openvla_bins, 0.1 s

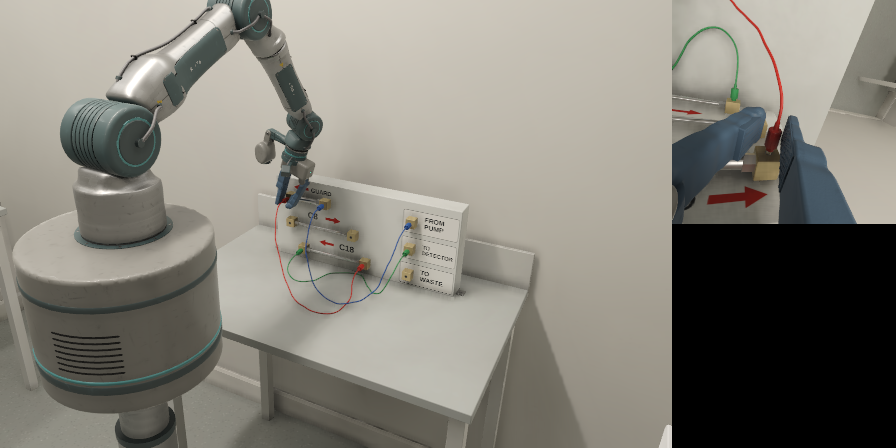R -155 -68 1662, -29 81 52, -83 -48 28, 21. Base. Camera 1615, 2 -91 -41

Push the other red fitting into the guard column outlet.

128 129 128 129 128 128 61 128 128 128
